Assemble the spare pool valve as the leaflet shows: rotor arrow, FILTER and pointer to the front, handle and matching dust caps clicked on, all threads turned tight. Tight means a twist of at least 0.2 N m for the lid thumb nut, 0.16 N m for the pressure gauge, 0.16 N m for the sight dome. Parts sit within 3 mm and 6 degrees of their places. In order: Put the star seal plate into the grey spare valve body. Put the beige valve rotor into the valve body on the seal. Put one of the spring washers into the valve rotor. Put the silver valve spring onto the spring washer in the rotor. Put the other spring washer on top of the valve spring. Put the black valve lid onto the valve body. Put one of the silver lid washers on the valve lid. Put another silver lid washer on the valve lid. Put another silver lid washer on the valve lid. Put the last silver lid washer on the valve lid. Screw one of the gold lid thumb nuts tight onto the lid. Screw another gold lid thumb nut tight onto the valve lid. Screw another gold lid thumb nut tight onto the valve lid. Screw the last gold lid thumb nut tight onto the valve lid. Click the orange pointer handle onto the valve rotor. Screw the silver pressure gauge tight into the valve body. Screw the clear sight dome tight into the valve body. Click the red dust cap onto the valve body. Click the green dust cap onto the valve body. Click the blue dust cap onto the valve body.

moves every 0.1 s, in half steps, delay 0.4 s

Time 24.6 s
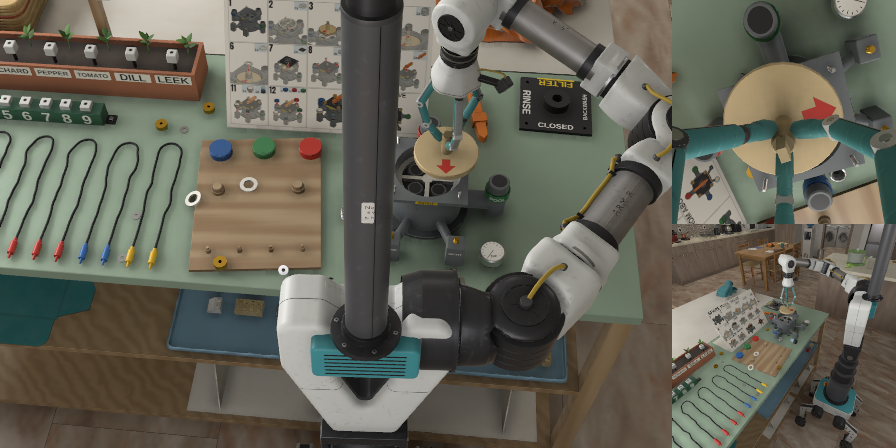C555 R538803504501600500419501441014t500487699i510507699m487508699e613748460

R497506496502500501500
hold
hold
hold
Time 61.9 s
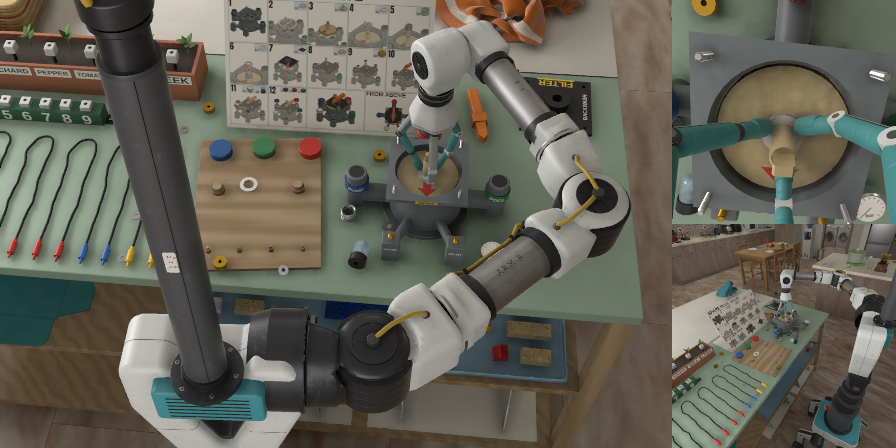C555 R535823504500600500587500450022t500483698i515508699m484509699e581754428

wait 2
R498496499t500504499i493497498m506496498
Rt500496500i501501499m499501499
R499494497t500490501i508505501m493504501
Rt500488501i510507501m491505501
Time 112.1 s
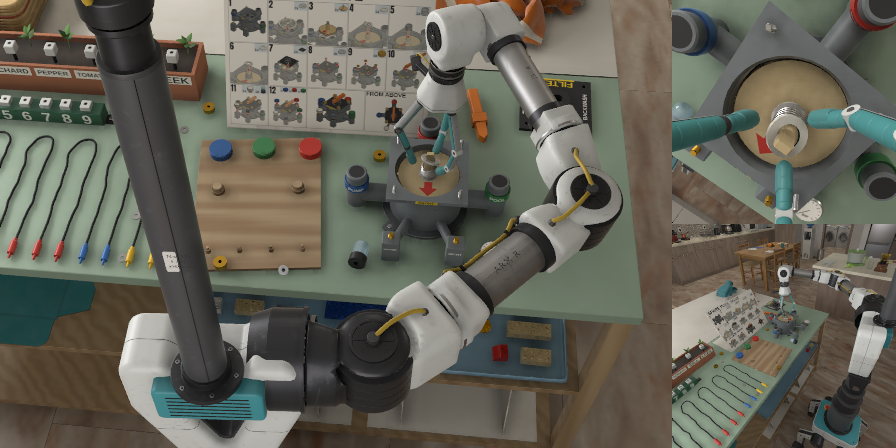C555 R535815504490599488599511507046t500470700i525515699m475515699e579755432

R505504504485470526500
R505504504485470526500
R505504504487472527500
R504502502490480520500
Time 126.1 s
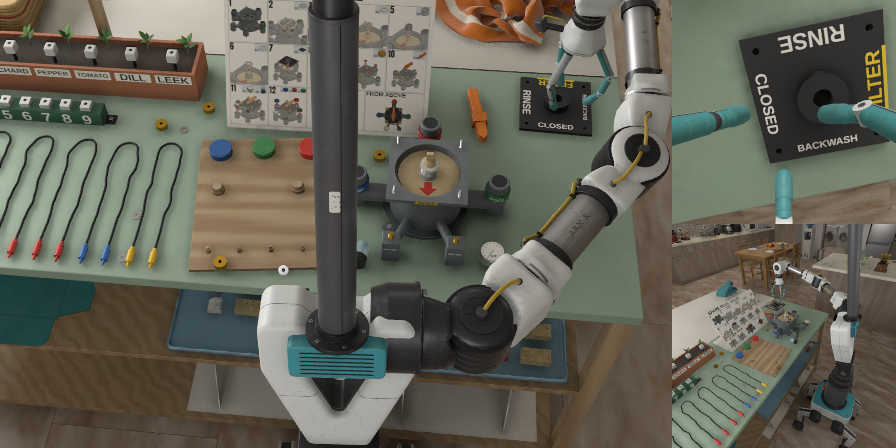C555 R609829556500600500576500565064t500462699i533519699m467519699e609774467

R498512532
R497522547
R494532553
R495534542
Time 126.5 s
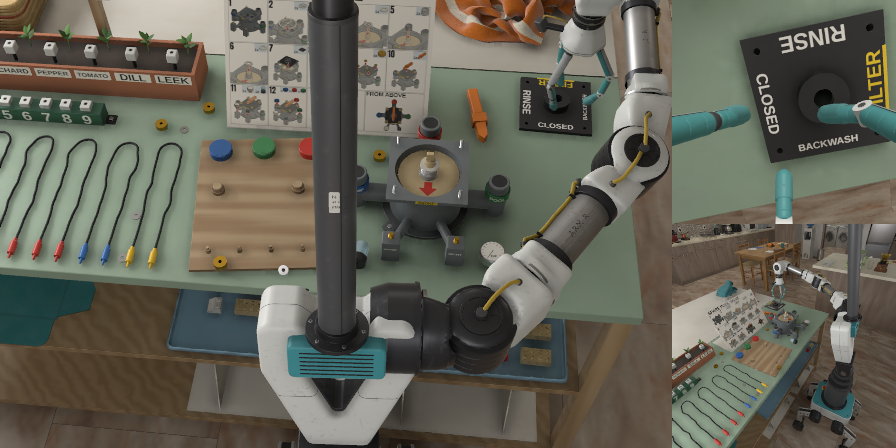C555 R609829556500600500576500565064t500462699i533519699m467519699e608774467

R496532531
R497520516
R497510505
hold
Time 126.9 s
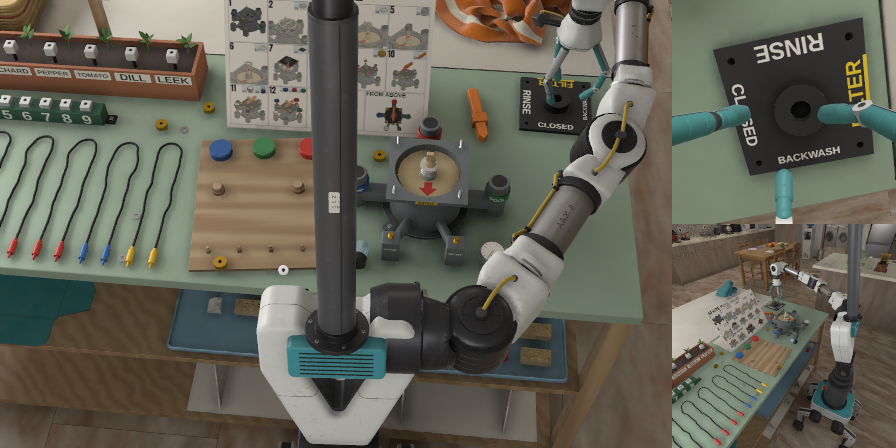C555 R608834564500600500576501565064t500462699i533519699m467519699e598774475

hold
hold
hold
hold
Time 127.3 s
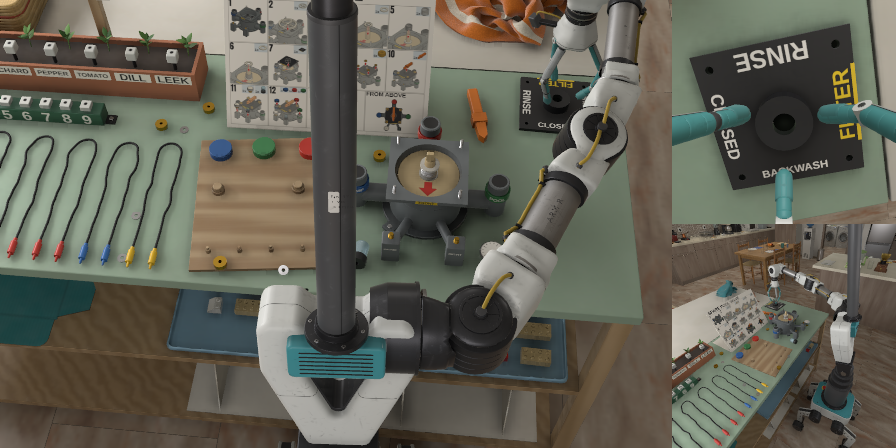C555 R608837567500600500576500565064t500462699i533519699m467519699e595775478

R493506497
R489516499
R489526499
R492530498
R495528496
R498524495
hold
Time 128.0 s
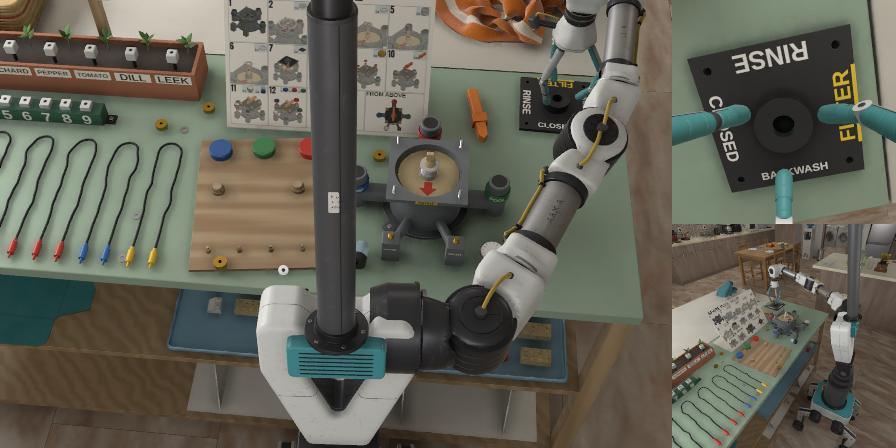C555 R608840567500600500576500565064t500462699i533519699m467519699e595776478

hold
hold
hold
R495498496
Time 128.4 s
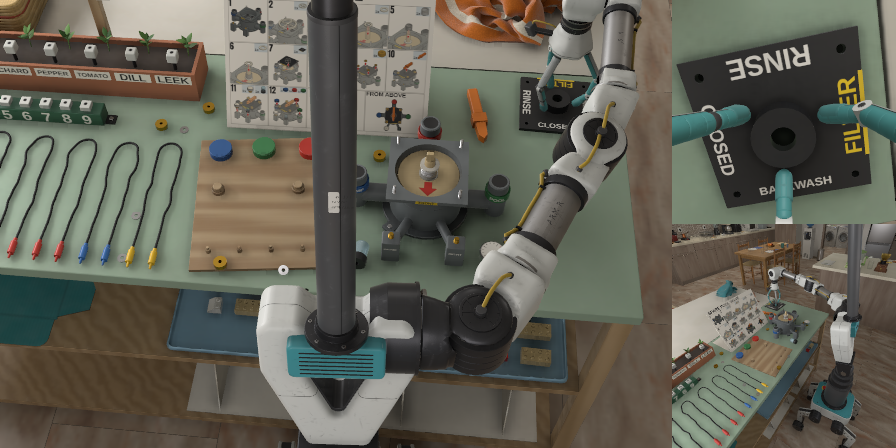C555 R607844567500600500576500565064t500462699i533519699m467519699e595778478

Rt500502500i498499500m502499500
Rt500504500i496498500m504498500
hold
Rt500504500i496498500m504498500
Rt500504500i496497500m504498500
Rt500504500m504498500
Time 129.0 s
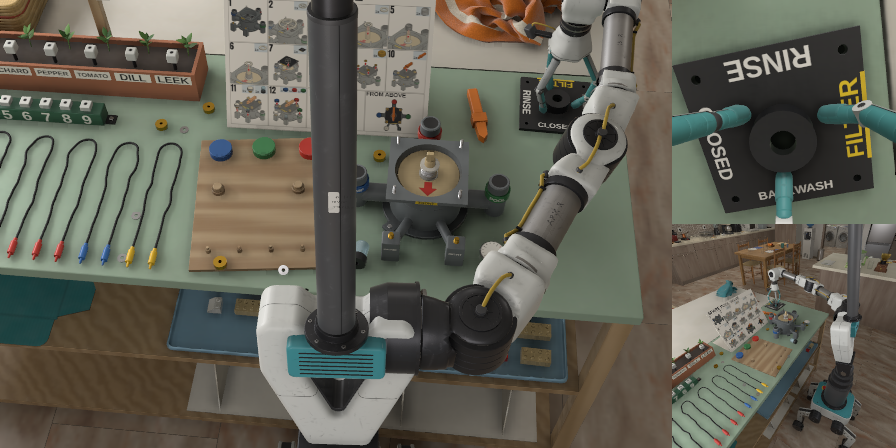C555 R607845567500600500576500565060t500464699i531518699m469518699e595779478

Rt500499500i496498500m499500500
Ri496498500
Rt500504499i496497499m505497499
Rt500515497i484490495m518489495
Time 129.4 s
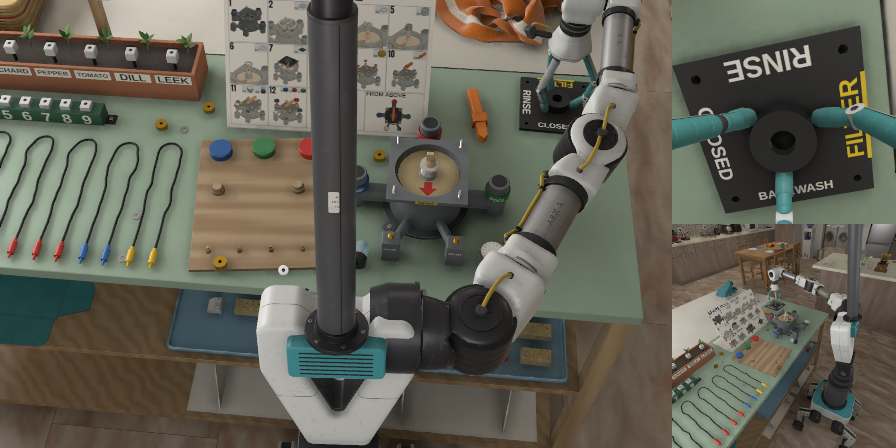C555 R607845567500600500576500565051t500468699i526515699m472517699e596779478

Rt500524494i473484490m530483491
Rt500525493i470482488m532482489
R498492495m532482489
R498474495i472484490m532481489
R496452494500502500500
R491430491500510500500
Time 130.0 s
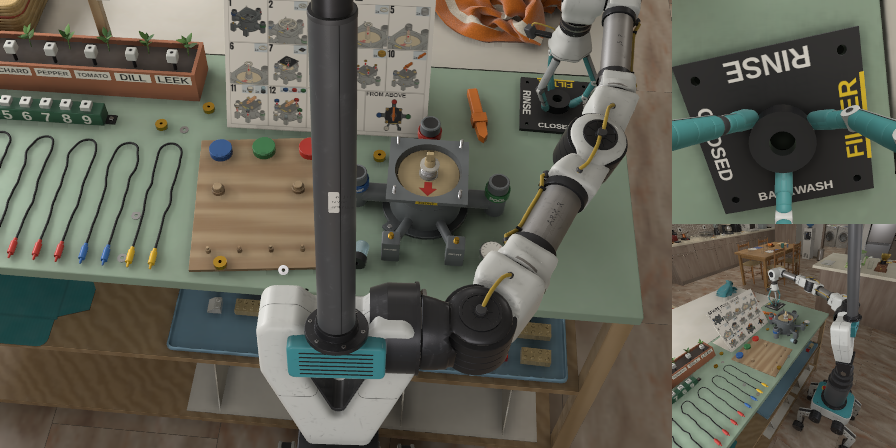C555 R607844567500600500576500565046t500470699i523513698m472516699e596779478

R481418484500522500500i471485490
R469416472500544500500
R456418458499564502500
R441422447499582502500i470486489m530479489
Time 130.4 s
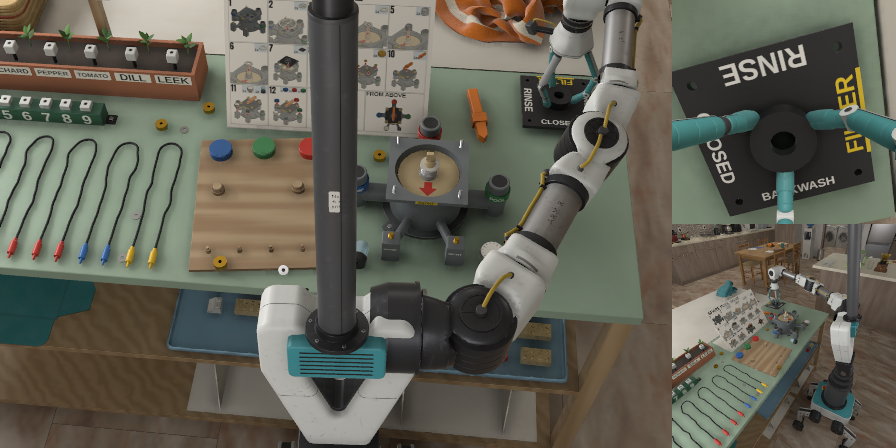C555 R607839567500600500577500564045t500471698i524513698m474517699e595776478

R430426437499592502500
R422430431500598500500
R420434428500600500500
R418438427500602500500e528484469
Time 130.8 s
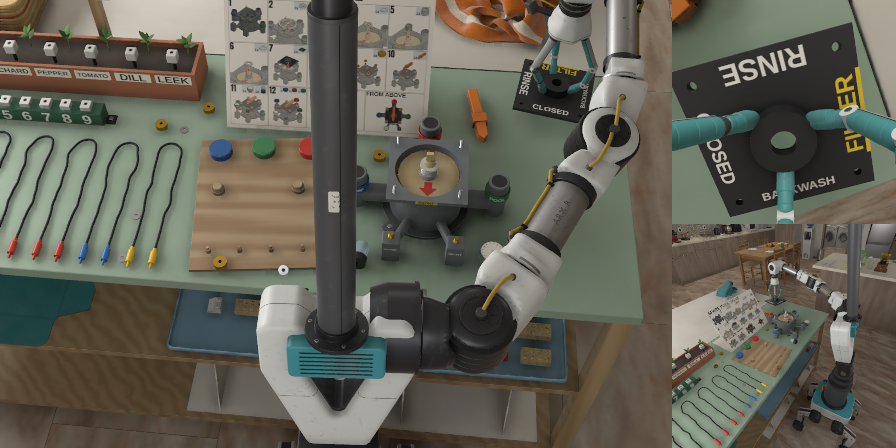C555 R601826562500600500593500537045t500471698i523513699m473517699e600771474

R415442428499602502500e524472469
R416446426499602502500e521464470
R414448425499600502500e516456472
R414452425499600502500e514458471
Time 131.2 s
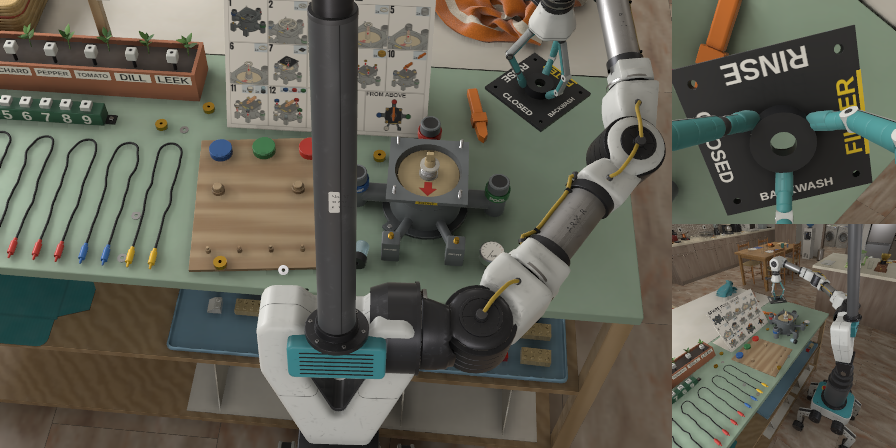C555 R589816551501600500598499483045t500471698i523514698m473516699e607770467

R412452424499600502500m532480488e509452473
R413456422498602504500e506460478
R412460424498602504500
R411464423499600502500
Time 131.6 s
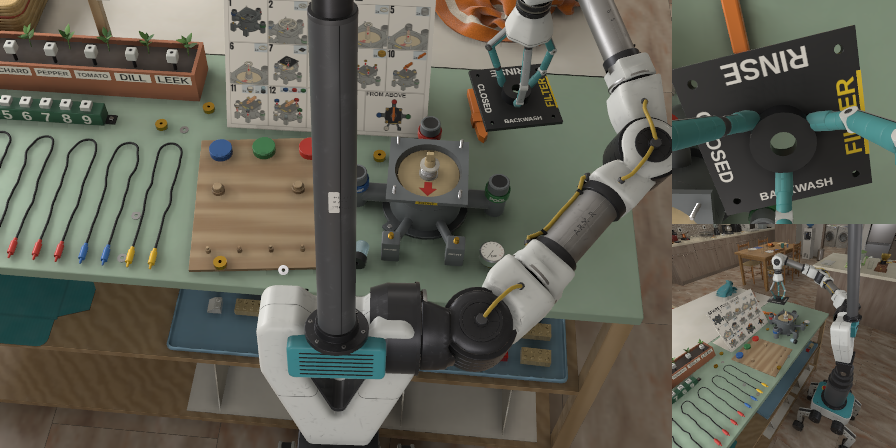C555 R575808540501600500573500432045t500471698i523514698m472516699e611762462

R409466422499600502500
R410468420499600502500
R410472420499600502500i471486490e492454485
R410480420499600502500e491454487
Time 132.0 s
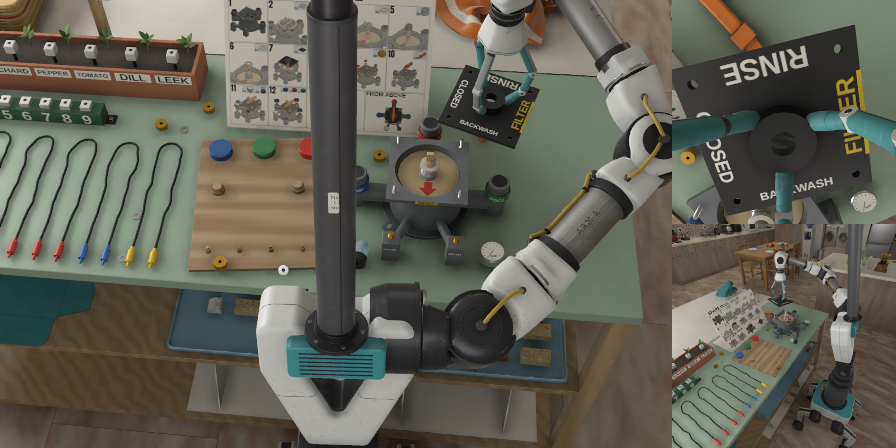C555 R561801527500600500525500403045t500471698i523514698m473516699e612756459

R411490423499596502500e486456491
R422506431499588502500e489478499
R436520444499576502500e495492502
R458532464499554502500e499502502
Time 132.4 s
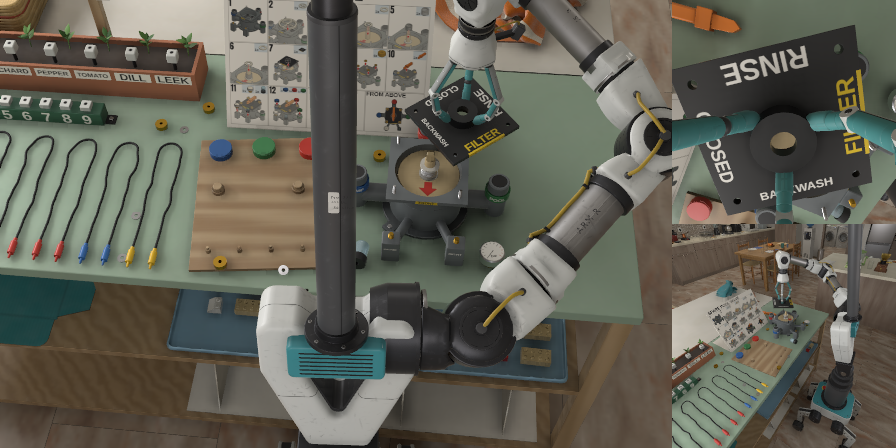C555 R547797514500600501469501405045t500471698i522514699m473516699e610750457

R477532480499532502500
R490522488
R495510496499506502500
hold
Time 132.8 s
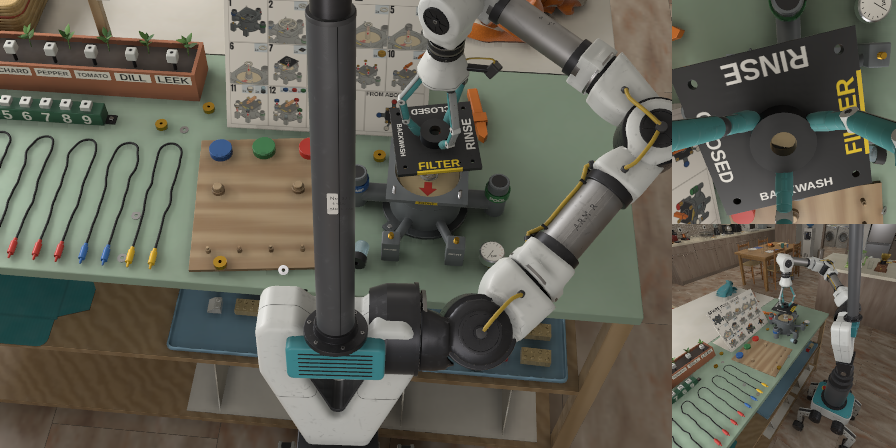C555 R536800505500600501431501428045t500471698i522514699m472516699e608746457

hold
hold
R497496496
R499496497
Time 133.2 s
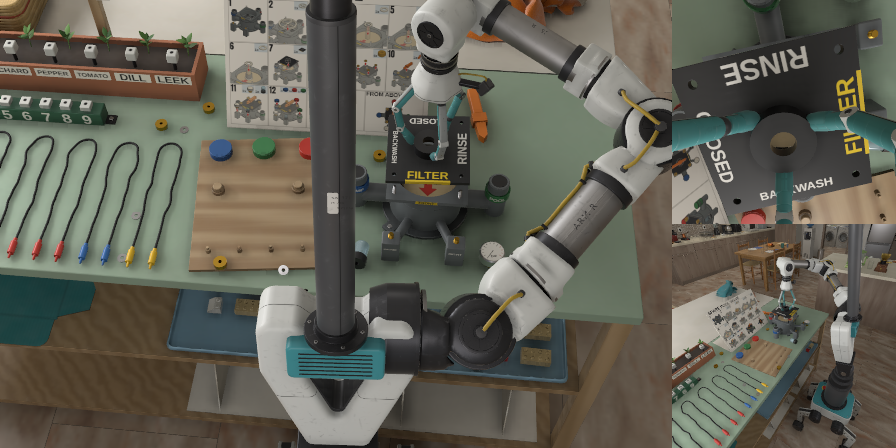C555 R534803504500600500426500433045t500471698i522514699m472516699e609747457

R502498496496500503500t500522494i471487489m533480487
R504498497494502504500
R505500498493504505500
R505502498493504505500
R503506499
R501508498
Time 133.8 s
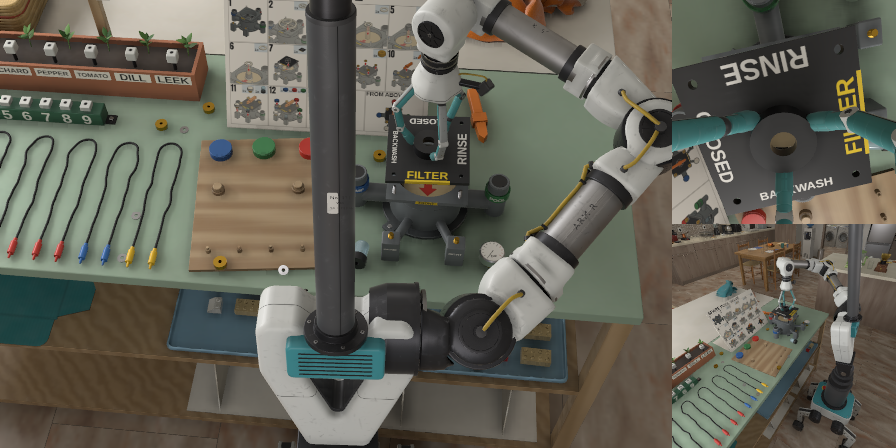C555 R535803504499600499426499433045t500471698i522514698m473516699e609748457

R498510499
R497510496
R497512496
R497512496
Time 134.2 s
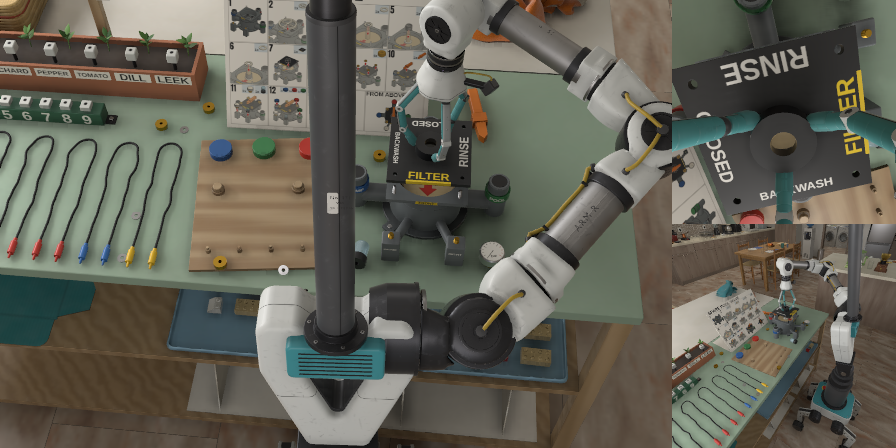C555 R536805504496600495425494434045t500471698i522514698m473516699e610749457

R496512498
R496512498
R497512496
R499510497
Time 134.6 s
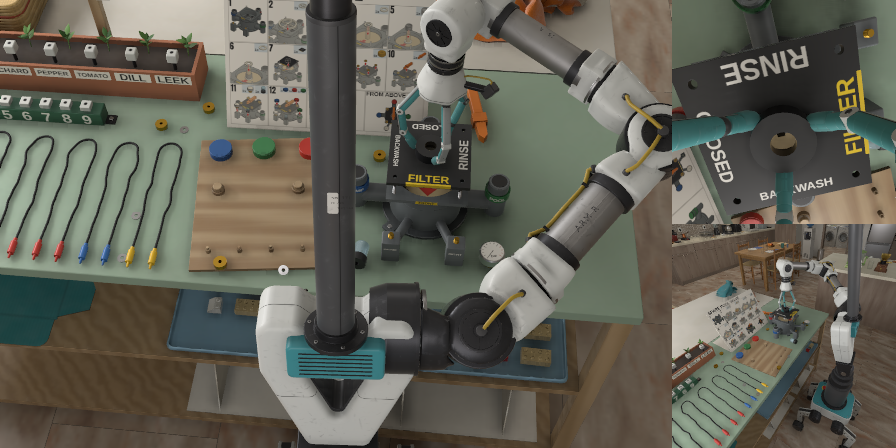C555 R536807503496600495425494434045t500471698i522514698m473516699e610750457

R500510496
R497510496
R497512496
R497512496
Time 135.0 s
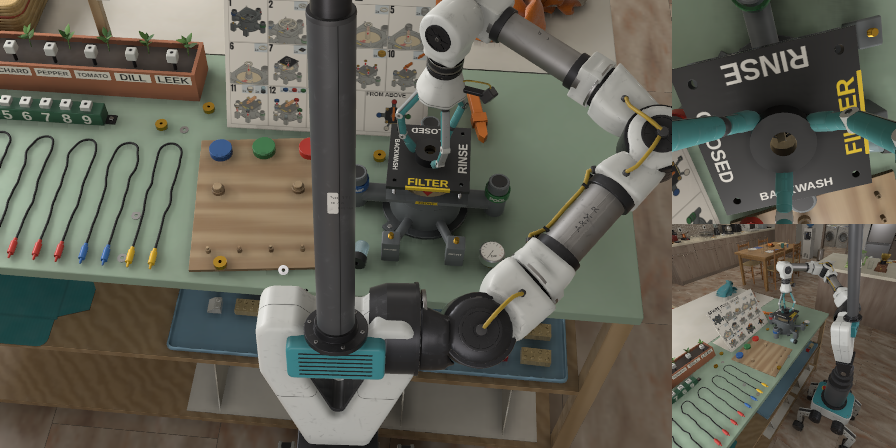C555 R536810503496600495425494434045t500471698i522514698m473516699e611752457

R497512496
R497512496
R497512496
R498496499
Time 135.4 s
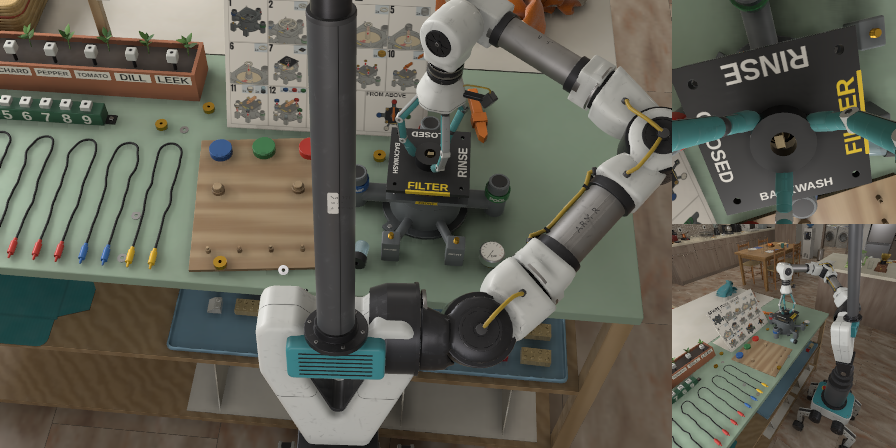C555 R536812503496600495425494434045t500471698i522514698m472516699e611753457

hold
hold
R497492496
hold
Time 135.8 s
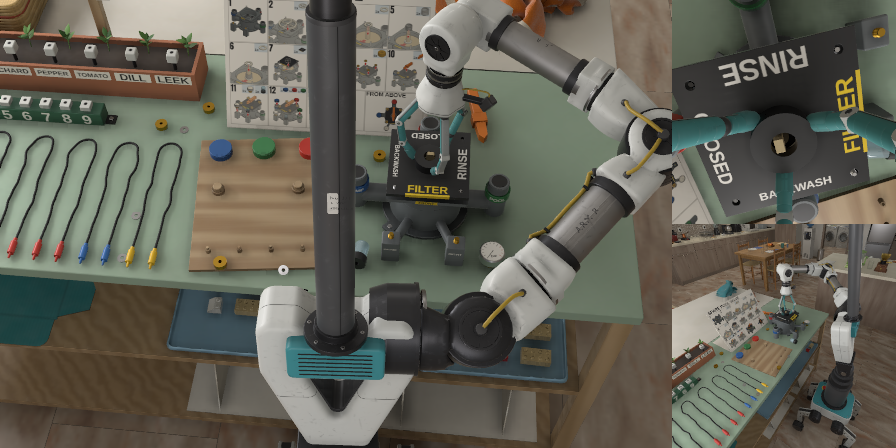C555 R536814503496600495425494434045t500472698i522514698m473516699e612753458

hold
hold
R498494499499500502500i471487490
R500492500497500505500
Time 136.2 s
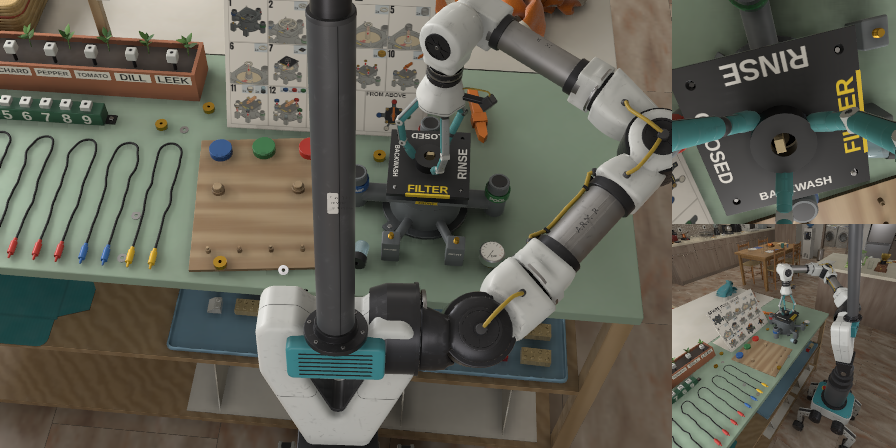C555 R536813503496600495425494434045t500471698i522514698m473516699e611753457

R501496503
R500500500
R498504499499500502500
R496506498
R498506499
R498508499
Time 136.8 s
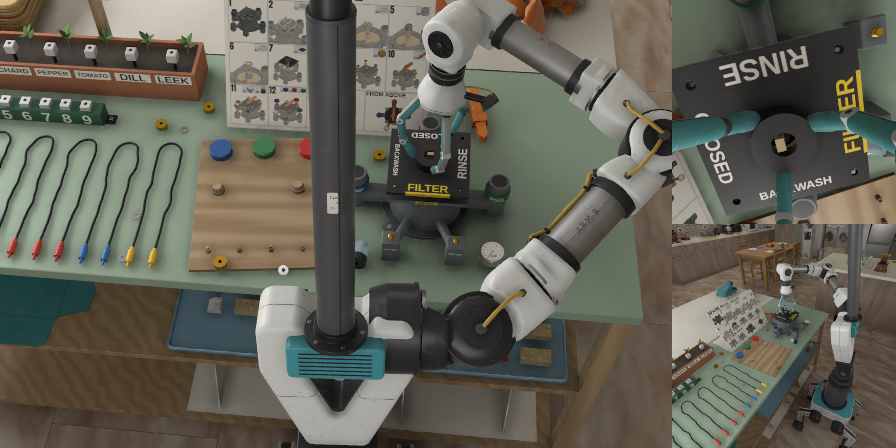C555 R536813503494600494425491434045t500472698i522514698m473516699e612754457

R499508497
R497508496
R497508496
R497508496
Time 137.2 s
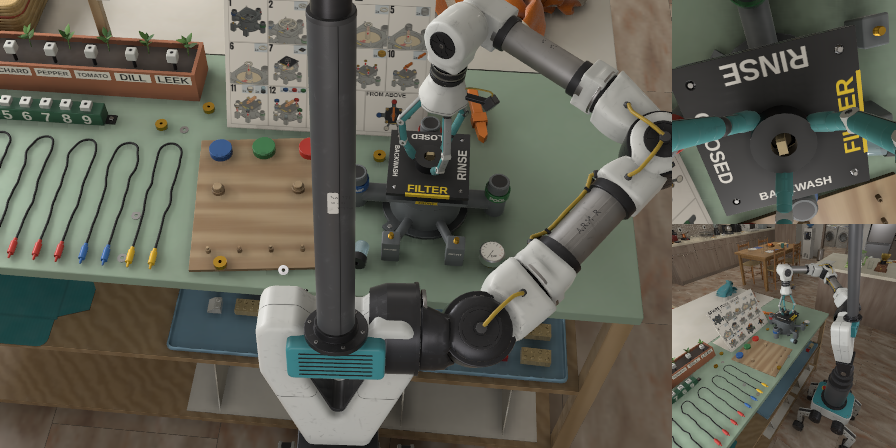C555 R536814504493600494425491434045t500471698i522514698m473516699e612755457

R499508497
R499508497
hold
R498504499
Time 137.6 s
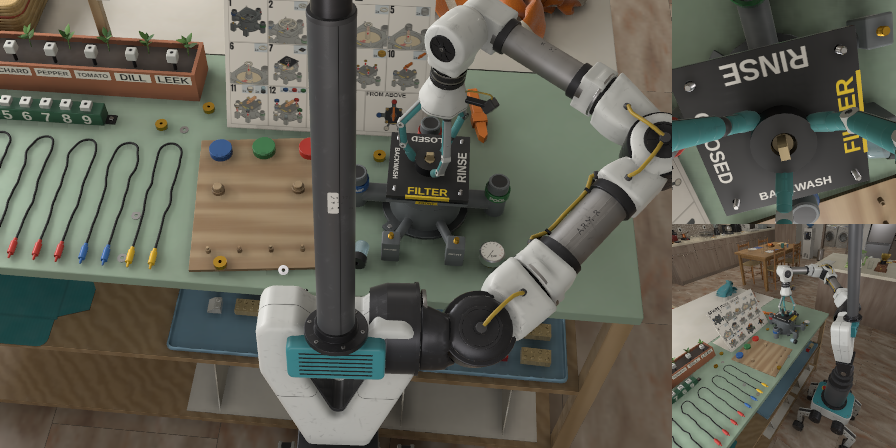C555 R536816504493600494425491434045t500471698i522514698m472516699e613756457

hold
Rt500521495i472488491m534481487
R498496499
hold
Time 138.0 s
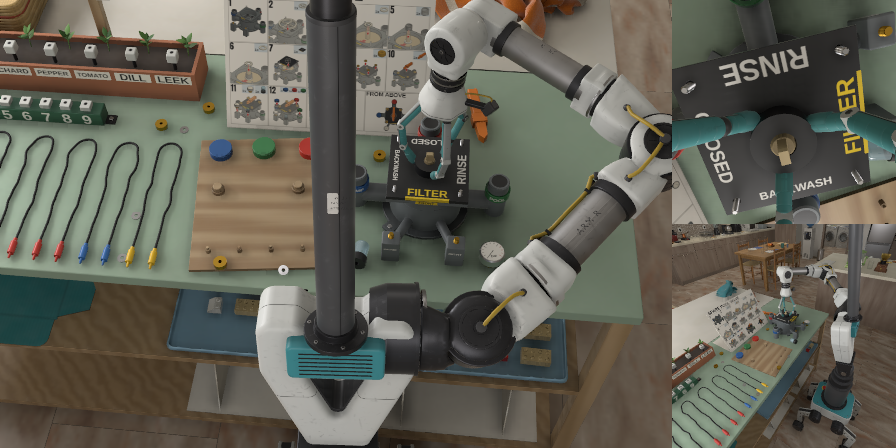C555 R536817503493600494425490434045t500472698i522514698m472516699e613756457

hold
hold
hold
hold
R497498496t500510498i485493496m518490495
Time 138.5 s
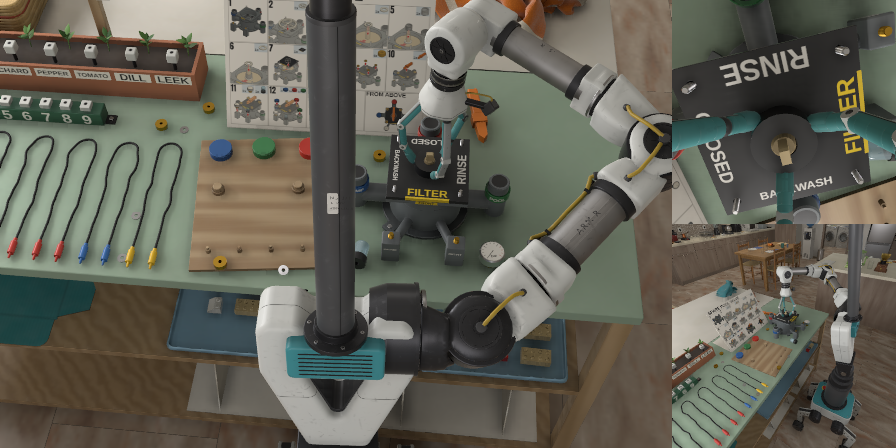C555 R536817504493600493425490435045t500472698i522515698m473517699e613756457

R497496496t500499500i500500501m500500501
Ri501501500m499500500
R498494499t500499500i501501500m499501500
R498494499t500499499i501501499m499501499
R498488499t500498500i502501500m499501500
R496470498t500494500i507503500m496502499
R493448501500498500500t500495501m497501500
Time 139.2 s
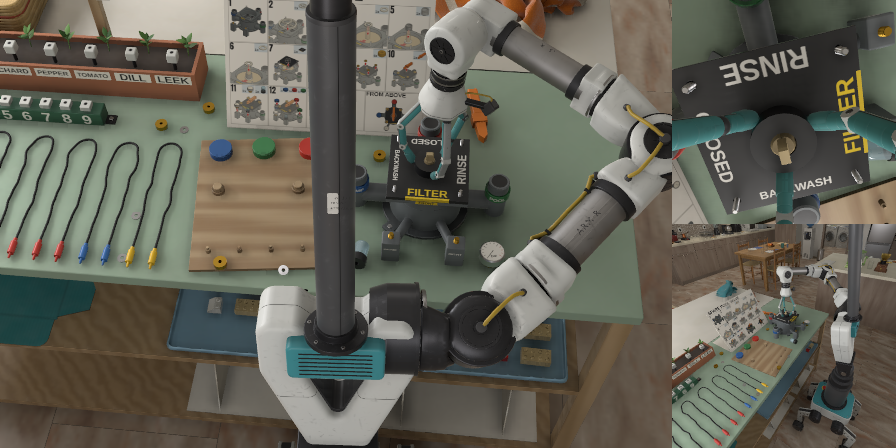C555 R536817503493600494425491434050t500469698i524515699m470518700e613756457

R471430515503492499500t500496501i506502501m499500500
R444422533503484499500
R408432553504476497500
R381450571504470497500
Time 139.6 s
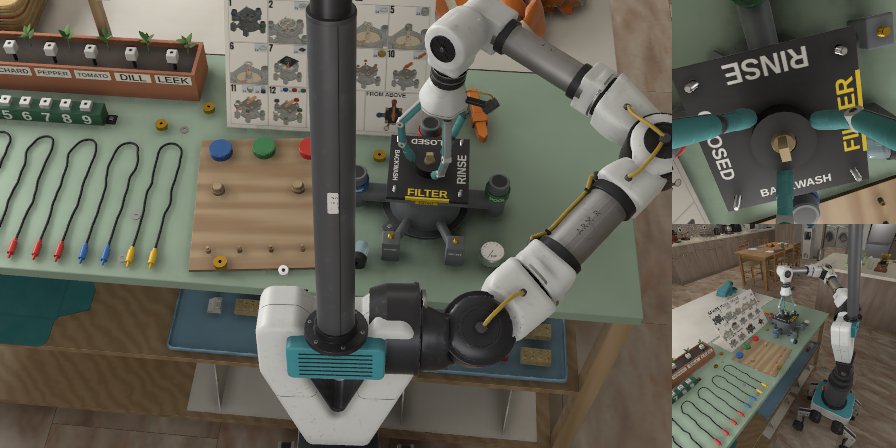C555 R536813504493600494425491434060t500464698i530518699m467520699e612755457

R363470580504466497500e371470586
R356484586505466498500e362478582
R355494587505466498500e354486576
R355502587505466498500e348498566
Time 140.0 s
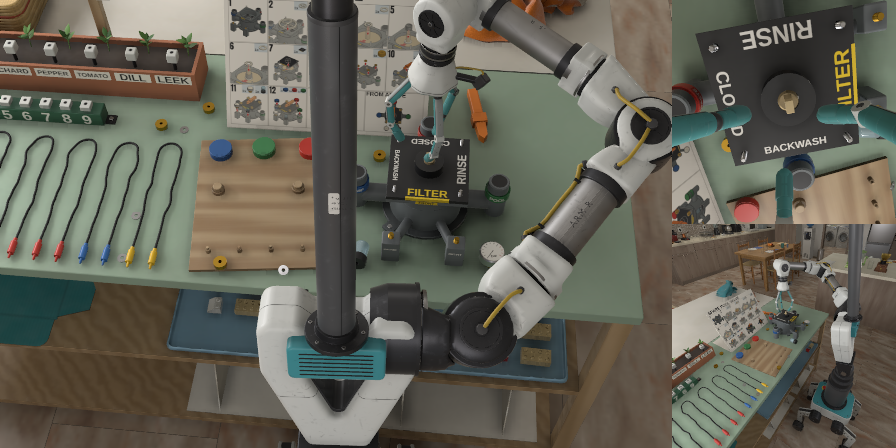C555 R524802511495600494433492426062t500463699i533519700m468519699e600748467

R357510588505466498500
R358516587505466498500
R363524580507466499500
R370532579505468498500
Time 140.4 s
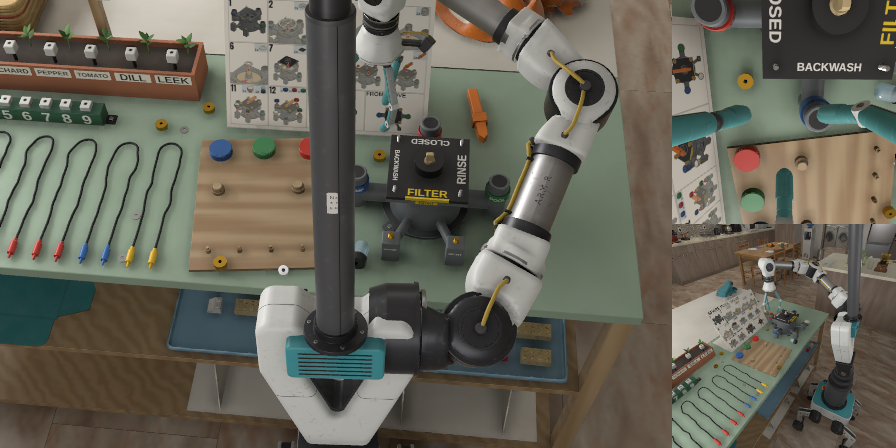C555 R504800524497600495447494416062t500463699i533519700m468519699e575745480

R388536570505472498500
R405538558505476498500
R428542543504480500500
R449544531504484500500
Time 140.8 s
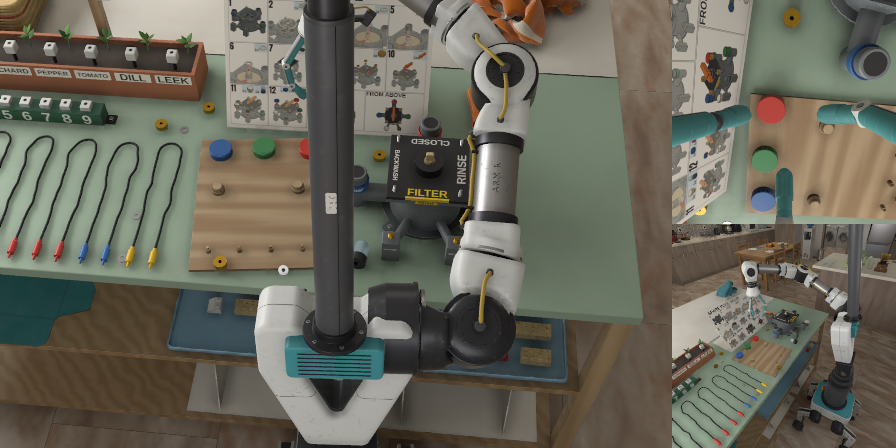C555 R478804540499600496466495406062t500463699i533519700m468519699e547748487

R472532517
hold
R496504500
hold
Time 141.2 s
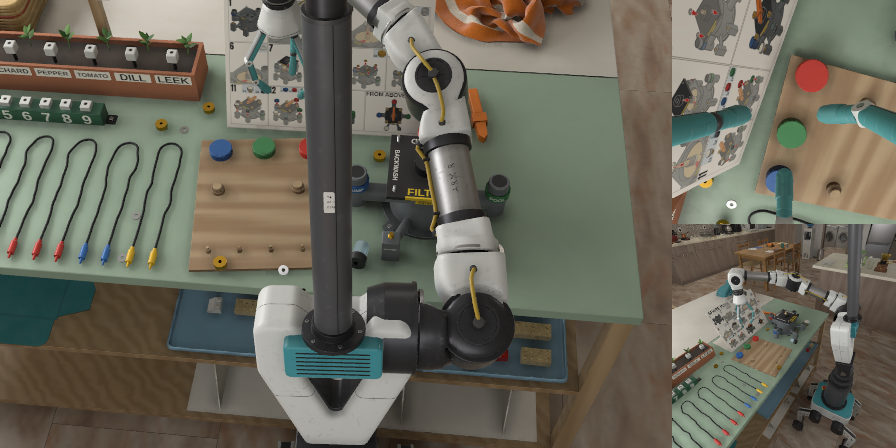C555 R465810548500600497478497403062t500463699i533519700m468519699e527754488

hold
hold
hold
R501498498
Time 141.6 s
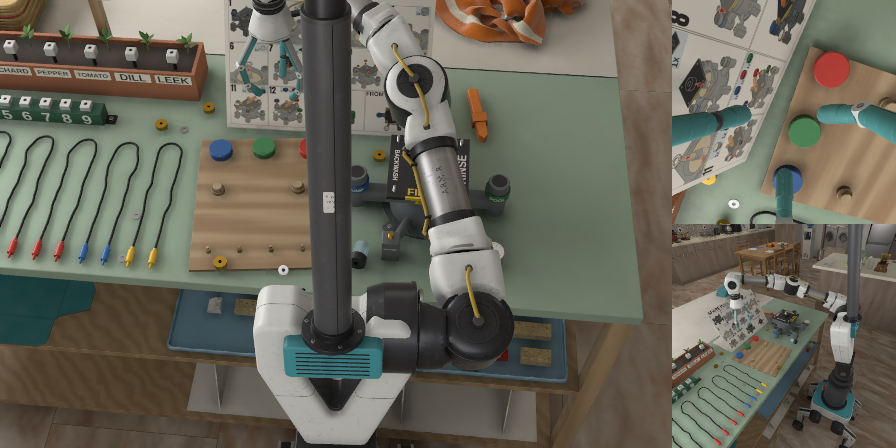C555 R463813550500600498480498402062t500463699i533519700m468519699e526755488

hold
hold
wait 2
B500503500
B501513500
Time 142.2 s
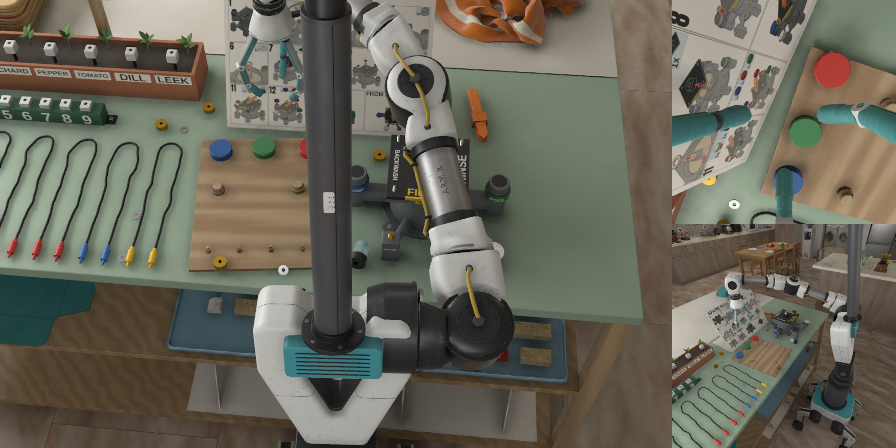C555 R463813550500600498480498402062t500463699i533519700m468519699e526755488

B501527500
B502542500
B502553500
B503561500
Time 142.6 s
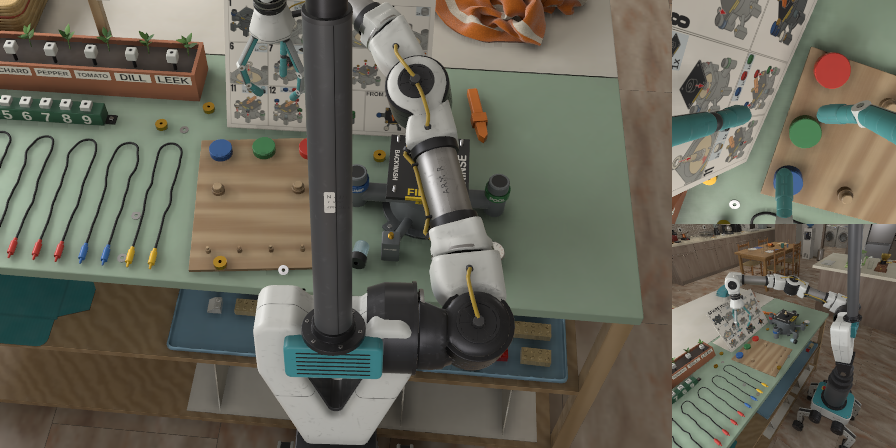C555 R463813550499600498480498402062t500463699i533519700m468519699e524755488

B503564500
B503564500
B503560500
B503554500
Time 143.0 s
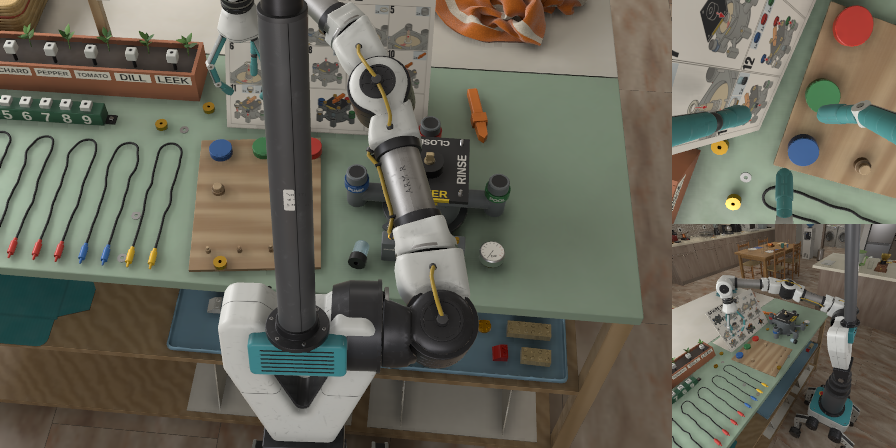C555 R438814552500600498480498402062t500463699i533519700m468519699e501756490

B502544500
B501532500
B501518500
hold
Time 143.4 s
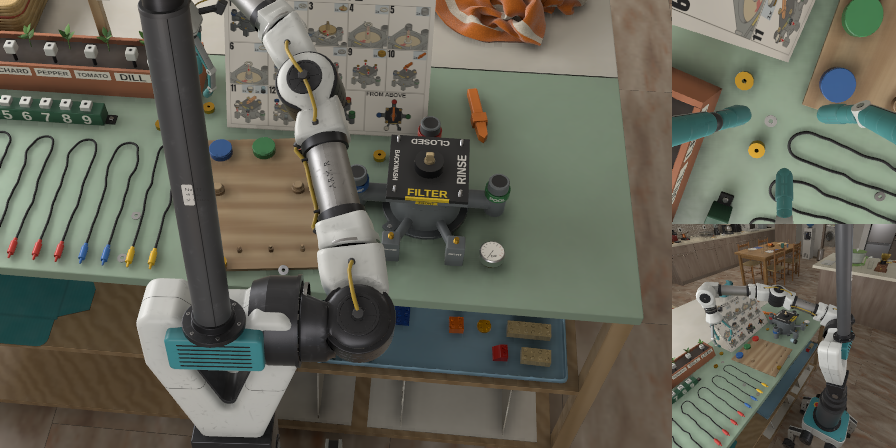C555 R415814554500600498480498402062t500463699i533519700m468519699e478755492

hold
R508498497
hold
hold
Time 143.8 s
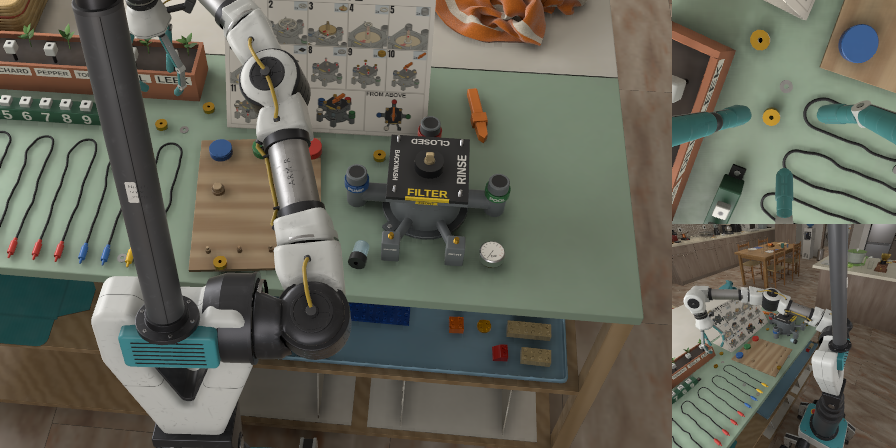C555 R406814555500600498480498402062t500463699i533519700m468519699e471755493

hold
hold
hold
hold
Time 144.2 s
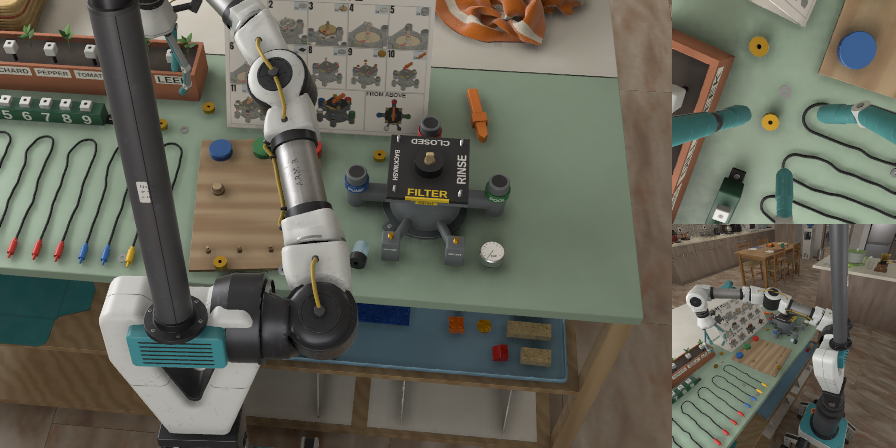C555 R408814555500600498480498402062t500463699i533519700m468519699e470755493

R500516496t500502500i497498500m502499500
R502538496t500508500i493496500m507496500
R504564497t500512500i489494500m510494500
R505582498t500512500i489494500m510494500
R506590496t500511500i490494500m510494500
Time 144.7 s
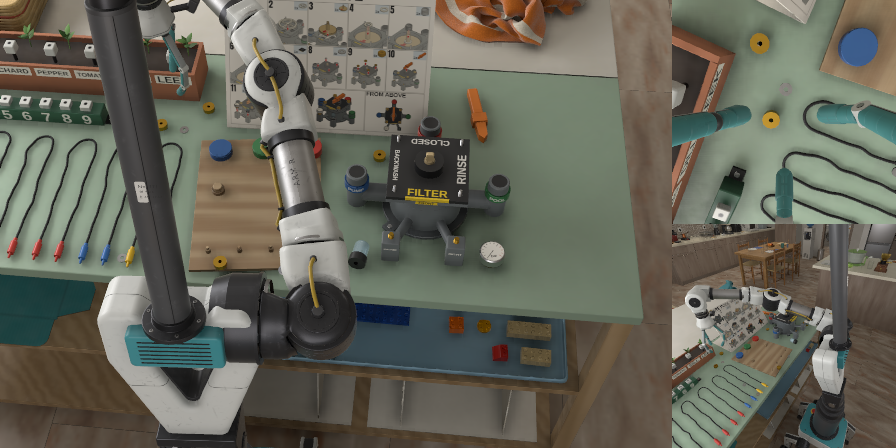C555 R408814555500600498480498402062t500463699i532519700m468519699e470755493

R506594496t500509498i487492496m512493497
R504584495t500501500i499499500m501499500
R504574495t500503499i495497499m504497499
R502560496t500516495i481489493m519489493
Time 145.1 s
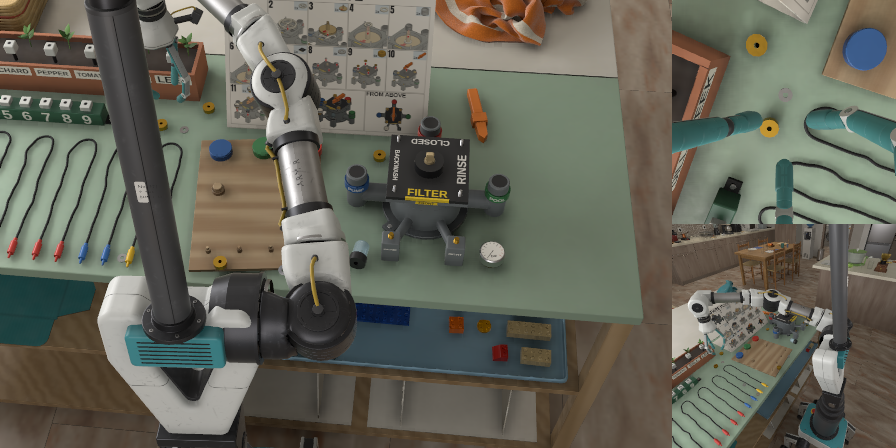C555 R409826555500600498480498402032t500478699i519511700m480512699e474761495

R502546496t500500501i502501501m499500501
R501528498m493504503
R501512498
hold
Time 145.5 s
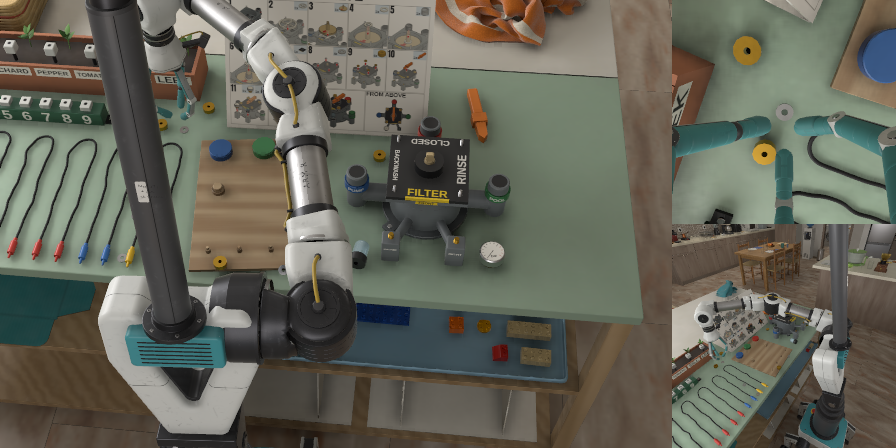C555 R410838555500600498480498402019t500483698i513507698m486508698e477767497

hold
R499500497
R502502496
R504506495
